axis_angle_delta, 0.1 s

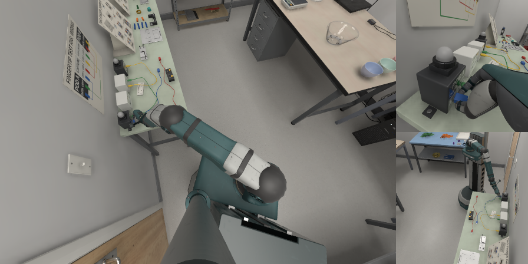R 272 712 43, -29 49 -83, 81 58 6, 2, tips 9 38 122, 15 65 126, 7 45 63. Base. Camera -4 187 894, 35 10 -93, 27 -96 0

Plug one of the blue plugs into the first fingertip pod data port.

position: -0.7 0.6 0.0; rotation: 0.06 0.06 1.00 0.6; gripper: 0.0; thumb: 0.8 2.6 -1.2; index: 0.6 -3.4 -1.5; middle: 0.0 -0.1 0.0
base: 0.0 0.0 0.0
